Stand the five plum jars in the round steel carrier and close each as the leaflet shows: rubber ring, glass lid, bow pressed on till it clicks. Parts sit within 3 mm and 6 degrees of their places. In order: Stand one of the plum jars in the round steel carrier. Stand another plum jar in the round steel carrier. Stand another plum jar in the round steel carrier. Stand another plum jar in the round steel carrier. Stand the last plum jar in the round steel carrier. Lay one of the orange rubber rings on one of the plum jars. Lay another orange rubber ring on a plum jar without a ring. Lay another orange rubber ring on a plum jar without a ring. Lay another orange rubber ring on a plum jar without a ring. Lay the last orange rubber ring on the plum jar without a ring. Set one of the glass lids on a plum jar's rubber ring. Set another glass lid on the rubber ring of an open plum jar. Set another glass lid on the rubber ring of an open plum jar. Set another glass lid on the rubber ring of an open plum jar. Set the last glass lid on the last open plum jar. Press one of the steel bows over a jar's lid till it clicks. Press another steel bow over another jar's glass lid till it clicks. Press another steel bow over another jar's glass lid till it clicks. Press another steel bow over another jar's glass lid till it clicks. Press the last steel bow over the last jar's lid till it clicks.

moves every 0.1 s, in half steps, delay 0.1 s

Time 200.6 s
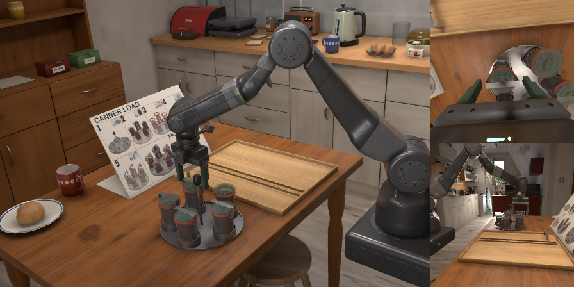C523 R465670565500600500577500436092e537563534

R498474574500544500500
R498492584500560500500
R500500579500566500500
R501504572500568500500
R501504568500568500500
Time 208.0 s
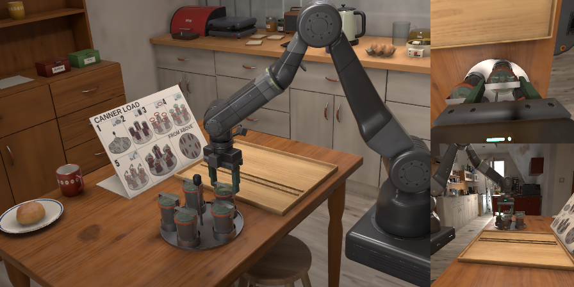C523 R489672555500600500577500436074e552551529

R503506499
R503498499
R503492499
R502486501
R502486501
hold
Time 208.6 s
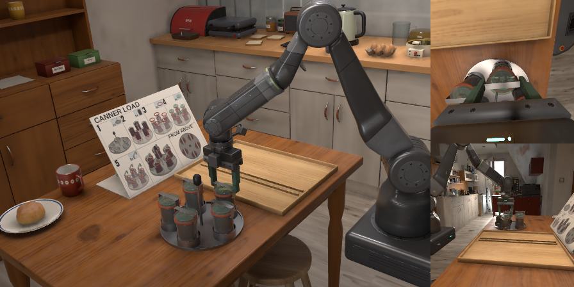C523 R489671555500600500577500436074e553551529

hold
hold
R503502499
R503508499500500500518
hold
R502500501
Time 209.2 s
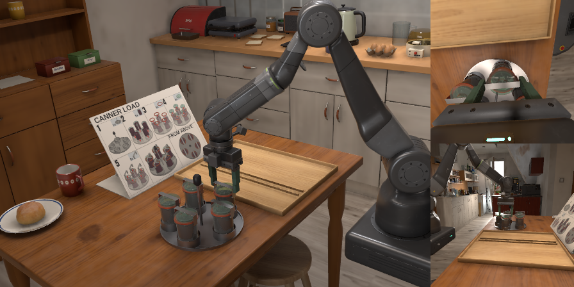C523 R489672555500600500577500436074e552551529

hold
hold
hold
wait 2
R503476499
R503448499
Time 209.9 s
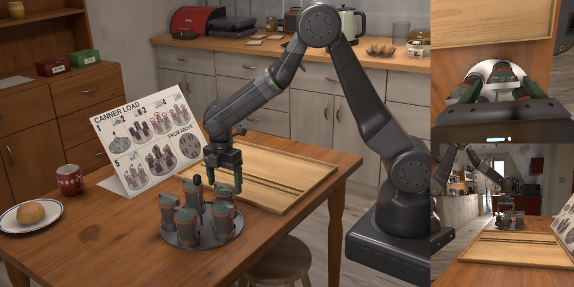C523 R489672555500600500577500436092e552551529

R504418500
R502400501
R502390501
R502390501
R503398499
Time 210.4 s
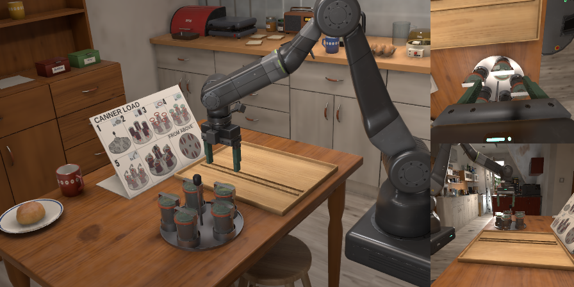C523 R489651555500600500577500436092e563545527

R503412499
R502436501
R502460501
R502482501500500500500
hold
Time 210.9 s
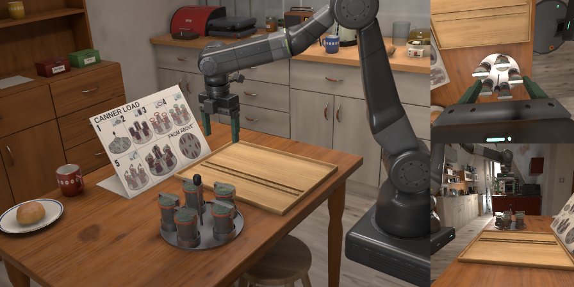C523 R489631555500600500577500436092e571541526

hold
hold
R503498499
hold
hold
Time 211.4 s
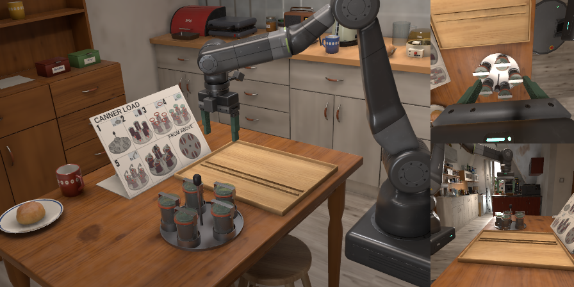C523 R489630555500600500577500436092e572541526

hold
hold
hold
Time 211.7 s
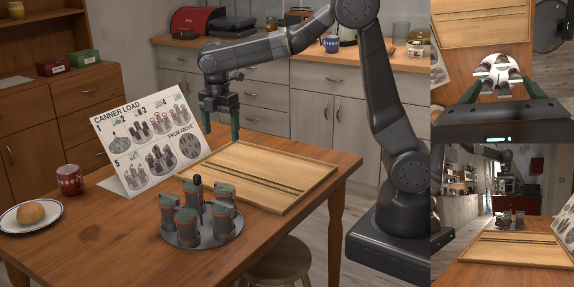C523 R489630555500600500577500436092e572541526

hold
hold
hold
hold
hold
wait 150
done
